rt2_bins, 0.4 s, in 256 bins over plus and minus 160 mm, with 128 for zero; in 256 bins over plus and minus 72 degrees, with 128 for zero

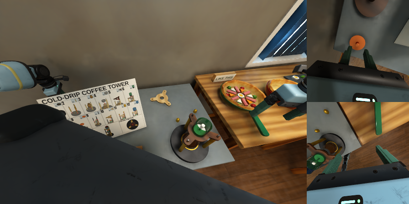R 483 -301 1042, 0 0 -100, 24 -97 0, 104. L 369 722 839, 0 0 -100, -76 -65 0, 36. Base. Head 20 52. Camera 160 26 1355, 58 21 -78, 34 -94 0

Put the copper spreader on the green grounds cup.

0 128 128 128 128 128 128 14 128 129 113 128 128 128 172 128 128 128 128 128
